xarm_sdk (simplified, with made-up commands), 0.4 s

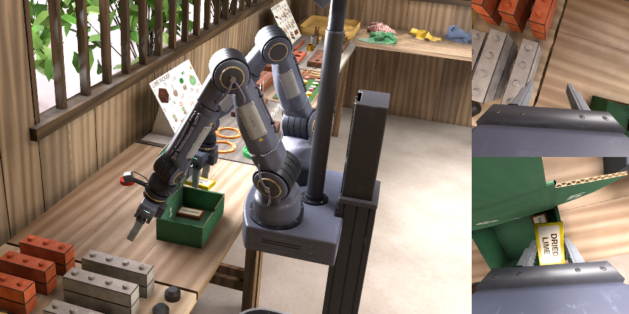R 355 -19 132, 11 -2 -99, -18 -98 0, 54. L 423 344 138, 43 7 -90, 16 -99 0, 66. Base. Camera -182 1630 1030, 22 -88 -42, -96 -27 6
right.set_servo_cartesian([355.1, -18.9, 131.5, 179.8, -6.2, -10.6])
right.set_gripper_position(415)
left.set_servo_cartesian([422.5, 343.5, 137.9, 180.0, -25.9, 9.3])
left.set_gripper_position(511)
base.move(0.0, 0.0, 0.0)

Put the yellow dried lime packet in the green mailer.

right.set_servo_cartesian([358.6, 82.4, 130.3, 179.9, -6.0, -2.3])
right.set_gripper_position(378)
left.set_servo_cartesian([422.6, 343.6, 137.9, 179.9, -26.0, 9.2])
